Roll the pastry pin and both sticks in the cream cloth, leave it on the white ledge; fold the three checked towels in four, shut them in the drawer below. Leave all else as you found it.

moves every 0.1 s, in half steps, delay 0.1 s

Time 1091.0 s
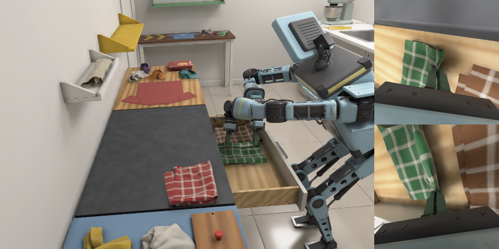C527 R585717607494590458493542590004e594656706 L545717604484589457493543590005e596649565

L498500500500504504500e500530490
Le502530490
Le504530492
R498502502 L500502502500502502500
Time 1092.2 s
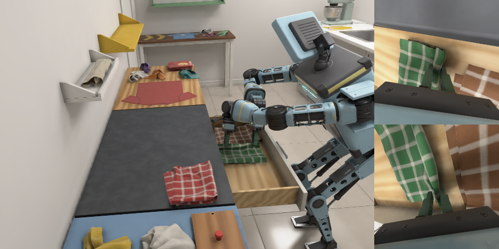C527 R585718609490592461494539592027e595657707 L544718607487591462495538592027e598657566

R498496514522500503509 L498498512522500503509
R498494518526500503500 L494496516526500503500
R497494522526500503500 L494494520526500503500
R497494524524500501500 L495496524524500503500e497512478
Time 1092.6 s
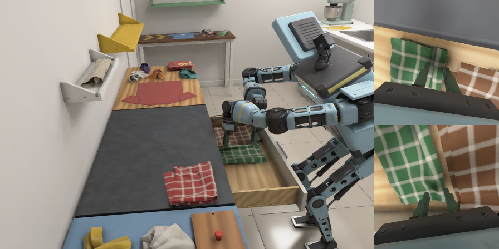C527 R584717613489597478493522597036e591653701 L544717610485597479494521598036e597657559

R499496526522502501504 L495498528522500501504e500514488
R499496526520502502500 L495498526518500500500
R497494524518500502500 L495494524518500502500
R498480518514500500500e492472490 L498482518514500502500
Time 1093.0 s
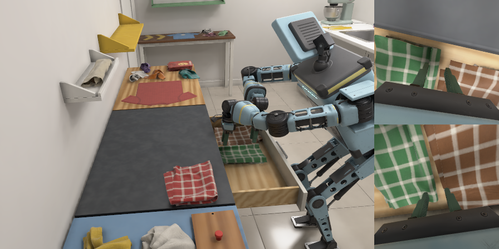C527 R584716619488599493494506600040e589650698 L543716616484599494494505600040e597659556

R500466512508500500500 L498466510508500500500
R500456508506500500500 L498456508506500500500
R500454506 L500454506504500500500
R500468502502500500500 L500468504502500500500
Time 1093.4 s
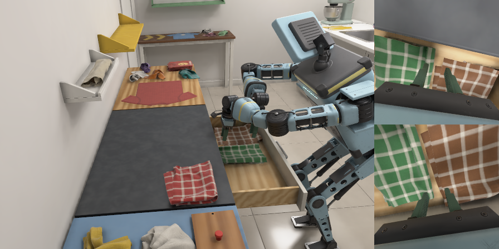C527 R584707621488599498493502600040e588643698 L543708618484599499494500600040e595656555

R500488500502500500500 L500488502502500500500
hold
hold
R500482496500500500503 L500482496500500500503
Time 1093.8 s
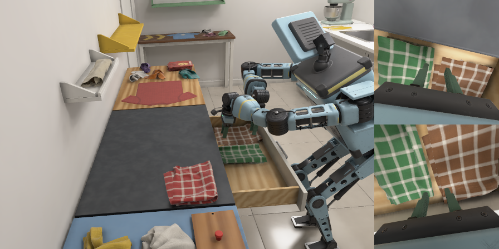C527 R584706621488599499493501600040e588642698 L542706618484599500494499600040e595655554

R498460492500500502505 L500460492500500498504
R500446484 L500444484500498498500
R501438478500500502507e493460478 L501438478
R499436474500500502500 L501436474
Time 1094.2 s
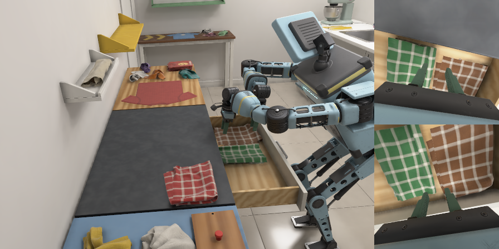C527 R584695618486599498493501600040e587636695 L543695615485599499493500600044e594650551

R499438470500500502509 L501438472498500498504
R501448466500500502500 L501448468
R499458464502500504500 L499458464500498498500
R497468450500500504500 L497466450500498500500
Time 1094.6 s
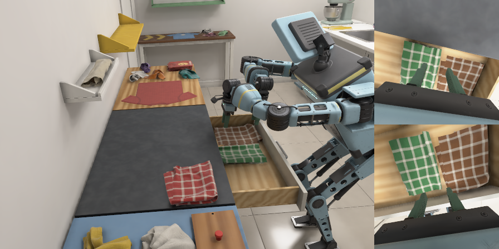C527 R584683611484599499493500600049e585629687 L543683608486599499493500600048e593644545

R498472434500500504500 L498472434500500502500
R496474422500500504500e494476422 L498474420500500504500e506502428
R496474412500500504500 L496476412500500504503
R496478406500500506500 L496480408e514486420
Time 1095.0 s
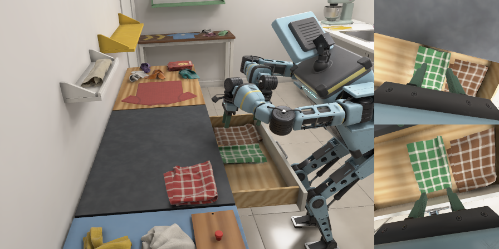C527 R583677594481598499493500600049e584625670 L542677591483599499493500600051e594644530

R496480406500500506503 L494480406500500502500e518476418
R494482412498500506500 L494482410500500504500e520482426
R494486420 L498486420
R496490436498498504500 L498490436498500502500
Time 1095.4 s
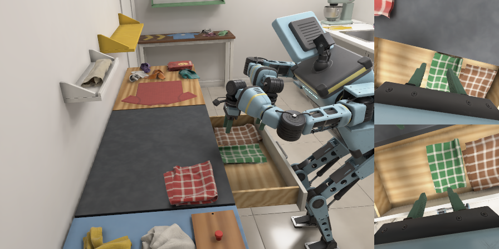C527 R582673574478598499493500600052e586622651 L541673571481598499493500600051e598640513

R497494452500498506500 L497494452498500504500
R499498474 L499498474
hold
R500500502498500500500
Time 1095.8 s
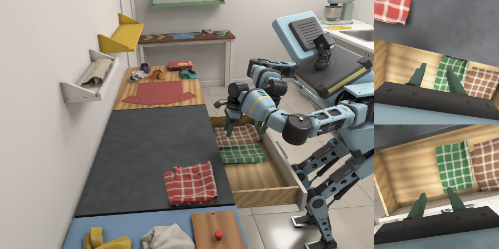C527 R581672568476597499493499600052e588622644 L540672565479598498493500600051e600640508

hold
R500500500
B501502500
B503505500
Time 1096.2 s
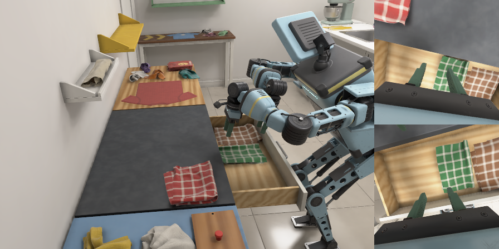C527 R581672568476597498493500600052e588622645 L540672565479598498493500600051e600640508

L498500498 B505508500
B507511500
B509515500
L500500500 B511519500
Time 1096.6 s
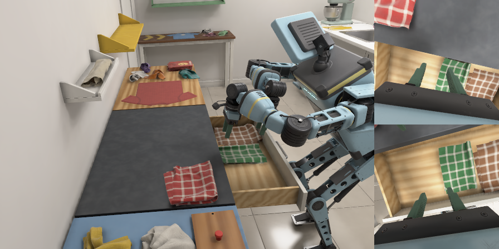C527 R579672563476597498493500600052e585622640 L537672560479598498493501600051e597640503

B512521501
B514524501
B515526500
B517529500
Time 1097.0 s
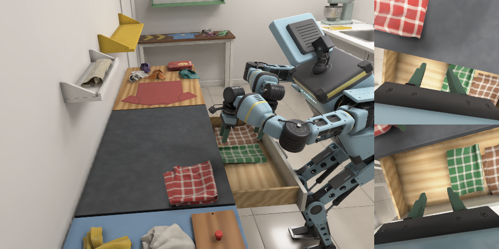C527 R573672552476597498492500600052e580622629 L532672549479598498493500600051e592640492

B518531500
B519533500
B520534501
B521536501
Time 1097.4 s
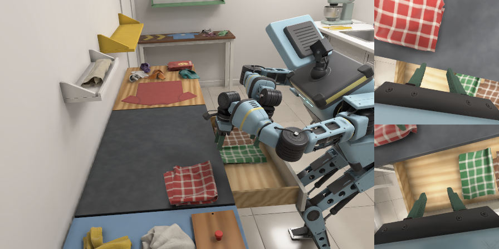C527 R566672536476597498492500600052e572622613 L525672533479598498493500600051e585640477

B521537500
B521538500
B522538501
B522538501
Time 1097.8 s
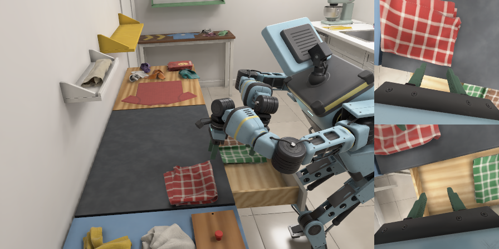C527 R558672519476597498492500600052e564622596 L517672515479598498493500600051e577640459

B522538500
B522538500
B521536501
B521535501
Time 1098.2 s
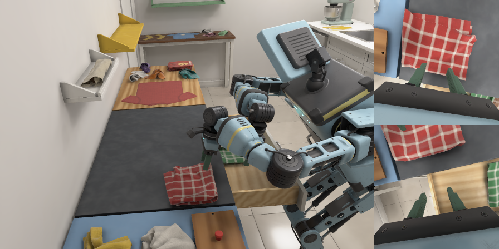C527 R550673501476597498492500600052e556622578 L509672498479598498492500600051e569640442

B520534500
B519533500
B518531500
B516529501
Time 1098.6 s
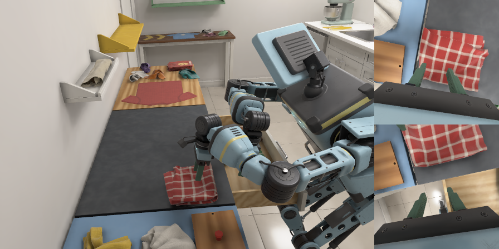C527 R542672485476597498492500600052e548622563 L501672482479598498492500600051e562640426

B515526501
B513523500
B512520500
B510517500
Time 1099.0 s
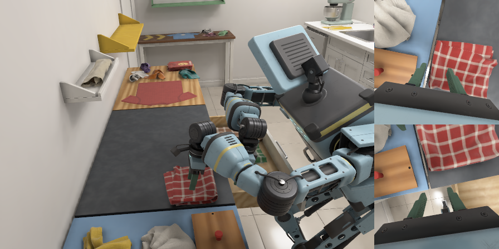C527 R537673474476597498492500600052e543622552 L496672471479598498492500600051e557640415

B508514500
B507511500
B505508500
B502505500
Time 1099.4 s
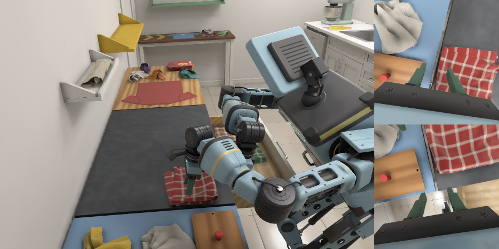C527 R535673469476597498492500600052e541622546 L493672466479598498492500600051e554640410

hold
hold
hold
hold
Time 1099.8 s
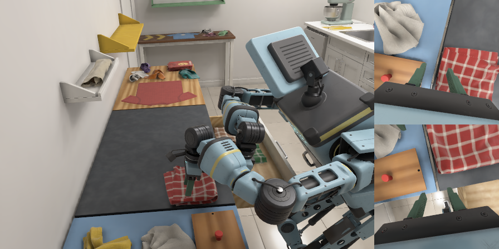C527 R535672469476597498492500600052e541622546 L494672465479598498492500600051e554640409

hold
hold
hold
L500500502502484500500
R498500502 L498500502506468500500
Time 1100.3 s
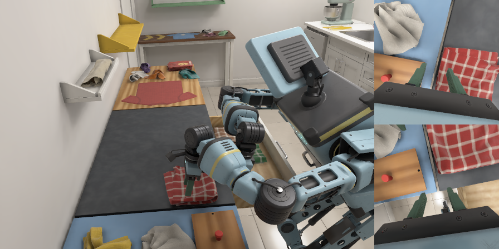C527 R535672469476597498492500600052e541622546 L494672465479598498487500599051e554640410

R498500504 L498500502506464498500
R498500504500500500497 L498500502506464498500
R498500504 L498500504506464498500
R496500504 L496502506506464500497
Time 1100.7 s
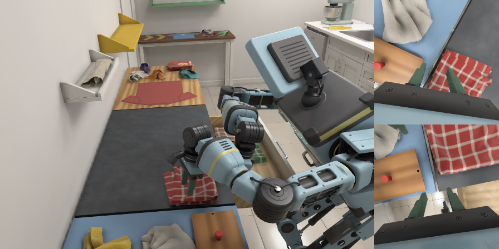C527 R534672469476597498492500600049e540622547 L493672466482598497460495592051e553640412

R496500504 L496502506506464500497
R496502506500502502500 L496502504506464498500
R496502506 L496500506506464498500
R494500506 L496500508506464500500e498488506
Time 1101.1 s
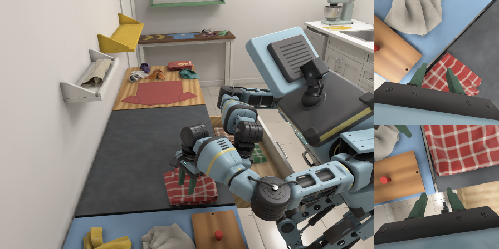C527 R533673470475597498493500600049e540622548 L492673467483599496436492577048e552641414

R494500506 L496502506506464500500e498484504
R496502506500500500497 L496500506508464500500
R496502506 L496500508508464500500
R494500506 L496502506506464498497
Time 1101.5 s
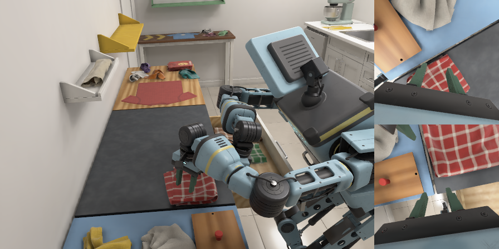C527 R532673472475597498493500600046e540622549 L491673469485599497416488552048e551639416

R494500506 L496502506506466498500
R494502506 L494502508506464500500
R494502508 L494500508506464500500
R494502508500500502500 L496500508506464498500
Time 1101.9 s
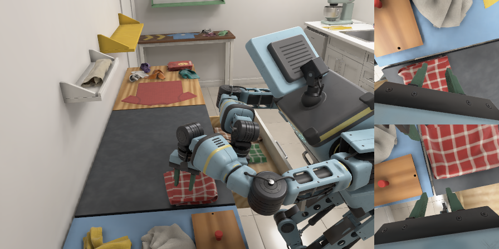C527 R531673473475597498493500600046e539623551 L490673470486599498405487530045e550640418

R494502506 L496502508506464498500
R494500506 L496502508506466500500
R494500506 L496502508506464500500
R494502506500500500497 L496502508506464500500
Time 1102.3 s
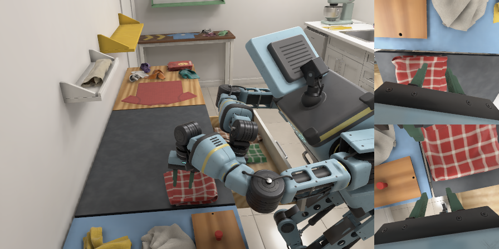C527 R529673475474597498493500600046e539623552 L489673472488599499401488502045e550640421

R494502506 L498502506504464498500
R492502506 L498502506504464498497
R492502506 L496502508502464498500
R492502506 L496502508502464498500
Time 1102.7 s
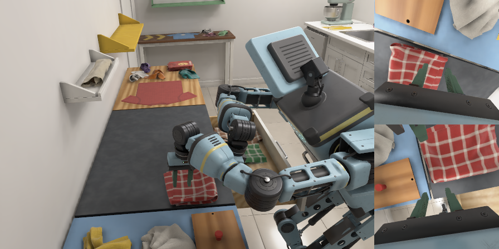C527 R528674476474597498493500600043e538623553 L488674474490599498405490471042e549641423

R490502508 L496502508502464498500e498488510
R488502508 L496504506502464498500e498484508
R488504506 L496504506502464498500
R490504506500500502497 L496504508502464498500
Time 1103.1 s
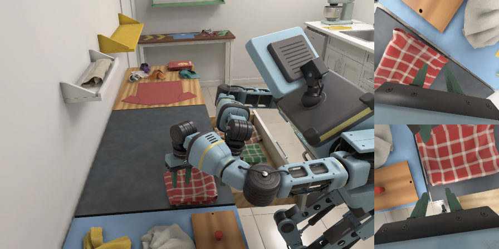C527 R525674477474597498493500600043e538624555 L488675475492600497415491448042e548638426

R490504508 L496504508502464498500
R488504508 L496504508502464498497
R488504506 L496506508502464496500
R488504506 L498506508502464496500
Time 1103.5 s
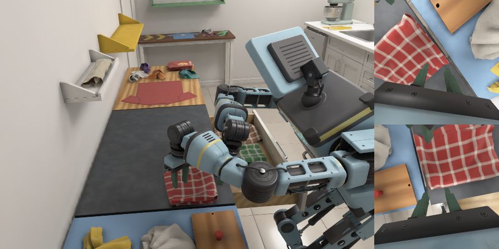C527 R523675479473596498493500600040e538624556 L487676477495600497433494426039e547639430

R488506508 L498506508502464498500
R490506508 L496506508502464498500
R490508506 L496508510502464498500
R490508506500500500497 L498508508502464498500
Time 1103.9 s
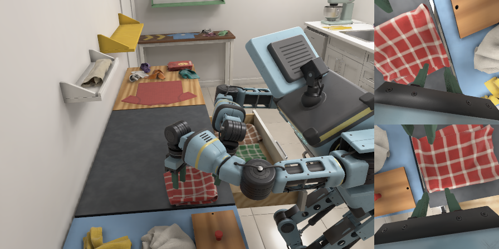C527 R520677480473596498493500600040e537625558 L486677479498600497456497410039e547639434

R490508506 L498508508502464498500
R490508506 L498508508502464498497
R492510508500500502500 L498510508502464498500
R492510508 L498512508502464498500
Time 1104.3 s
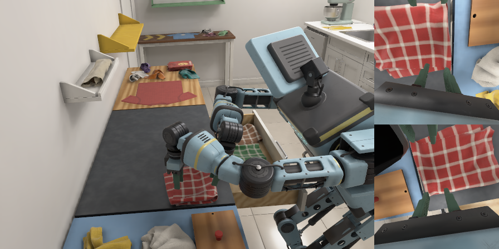C527 R518679482473596498493500600037e537627559 L486679481500600499483499401036e547640436

R494512506 L500512508502466498500
R494516504 L500516508502470498500
R494528506e498510502 L500530508502480498500
R496542506e498514504 L502540506500492498500
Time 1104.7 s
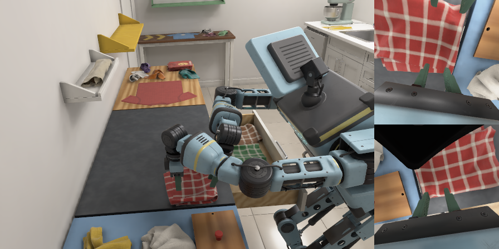C527 R517683483472596498493500600037e536628561 L486683483502600501505500400036e547643438

R498546506 L502542504500496498500
R498540504 L502538506500496498500
R498524502 L502524504
R500506500500500500497
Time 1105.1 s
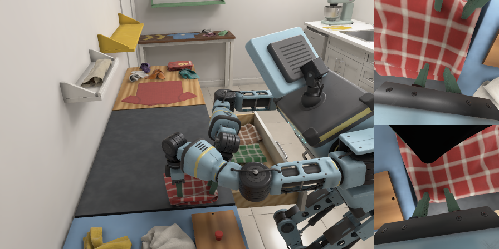C527 R516691484473596498493500600037e536633561 L486691484504600500507500400036e547647439

R500498500500500500509
hold
hold
hold
hold
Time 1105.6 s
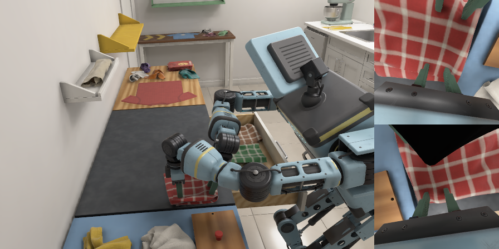C527 R516691484473596498493500600036e536632561 L486691484504600500507500400036e547647439

R500502500 L500502500
R498504500 L500504500
R498504500 L500504500
R500504500 L500504500
R500504500 L500506500
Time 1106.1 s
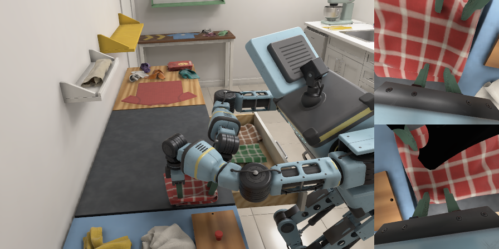C527 R516692484473596498493500600036e536633561 L486692484504600500507500400036e547647439

R498504500 L500506500
R498506500 L500504500
R500506500 L500504500
R500504500 L500504500
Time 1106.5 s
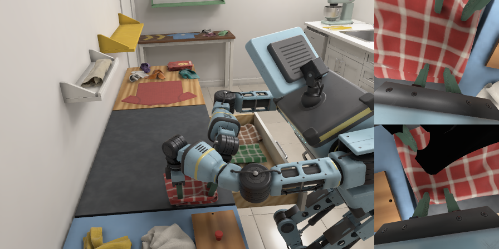C527 R516693484473596498493500600036e536634561 L486693484504600500507500400036e547648439

R498504500 L500504500
R498506500 L500506500
L500506500
R500504500 L500504500
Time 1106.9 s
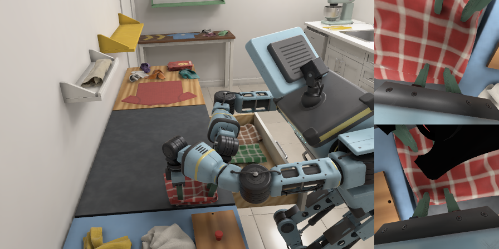C527 R515694484473596498493500600036e536634561 L486694484504600500507500400036e547648439

R498504500 L500506500
R498506504 L500506504
R498506510 L500506510
R498506516 L500506516
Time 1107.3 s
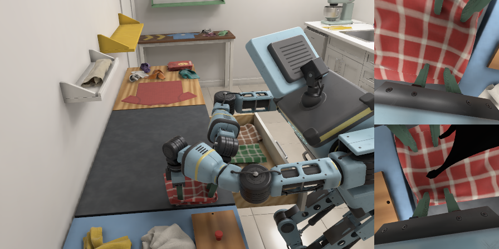C527 R515694485472596498493500600036e536635562 L486694484503600500507500400036e547648439

R496506518 L498506518
R496506518 L498506518
R498506518 L500506518
R498506520 L500506518
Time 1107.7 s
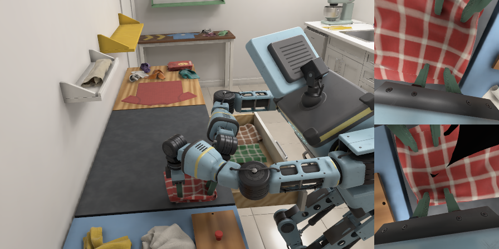C527 R515694488472596497493501600036e536635566 L486694488503600500507500400036e547648443

R498506520 L498506518
R498506520 L498506518
R496506520 L500506518
R498506516 L500506514
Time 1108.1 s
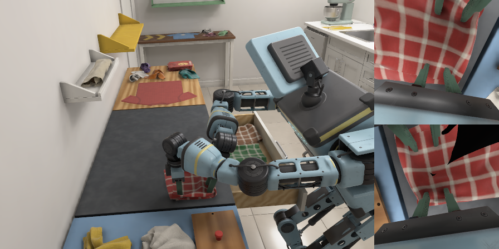C527 R515694492472596497493501600036e536635569 L485694491503600500507500400036e547647447

hold
hold
hold
R500490502504500500503 L500490500500500500503
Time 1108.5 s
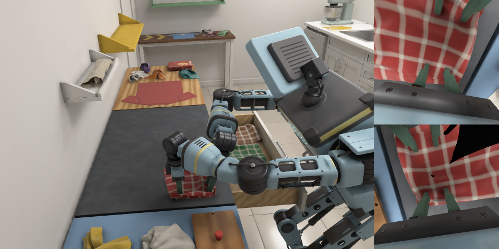C527 R515694492472596497493501600036e536635570 L485694492503600500507500400036e547647448

R500476502504500500504 L500476498500500500504
R500468498 L500468496
R504468494502502500510 L502470492500502498510
R504478482 L502480480
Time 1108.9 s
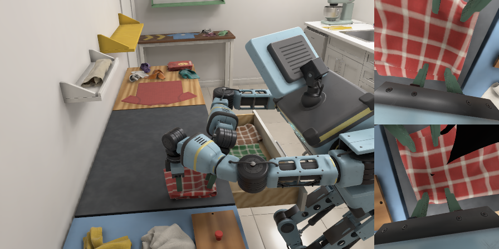C527 R515688492472596499493499600050e536632569 L486688491504600500507500400050e546644447

R505490472500500500510 L503490466500500500510
R505496468e503490470 L505496460
R505498470e503492468 L505500464
R502508480 L505510478
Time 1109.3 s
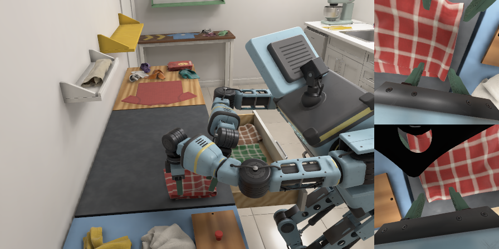C527 R516687486472596499493499600060e536630563 L486687484503600500507500400060e547644438

R500522492 L502520490
R498528498 L500526496
R500528500 L500528498
R500516500 L502518498
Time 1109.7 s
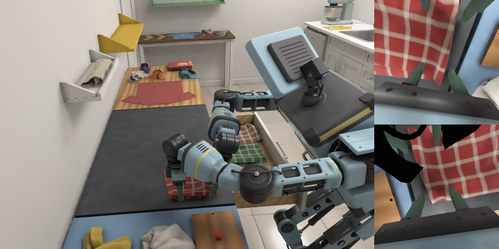C527 R516692485473596499493499600060e536633561 L487692482504600500507500400060e547647437

R500506500
hold
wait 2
R500502500 L500502502
R500506500 L500506502
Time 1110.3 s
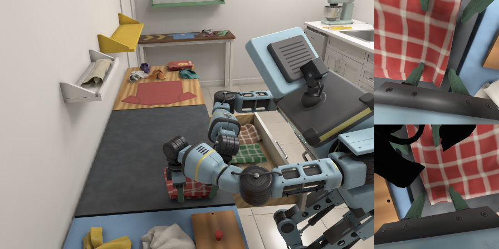C527 R516693485472596499493499600060e536634561 L487693482504600500507500400060e547648436

R498508500 L500510500
R498508500 L500508500
R498508500 L500508500
R498506500 L500510500
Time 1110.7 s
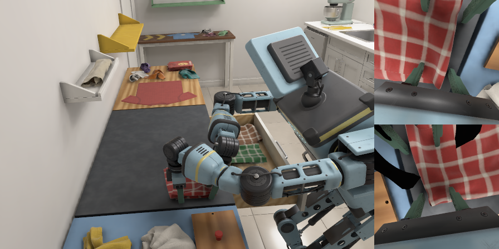C527 R516695485472596499493499600060e536635561 L487694482503600500507500400060e547649437

R498508500 L500510498
hold
hold
R496508500500500500495 L500510500498500498495
L500512500
